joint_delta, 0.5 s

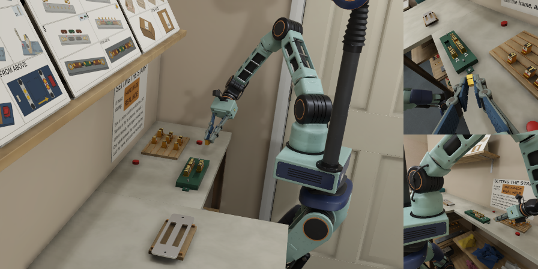R joints 51 46 19 104 31 66 42, 431 -67 898, 2 78 -62, 99 -8 -7, 13. Torso joints 346. Base. Camera -293 1864 1665, 34 -87 -35, -91 -40 10

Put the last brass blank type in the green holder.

R227360390540354386877496 B500500500
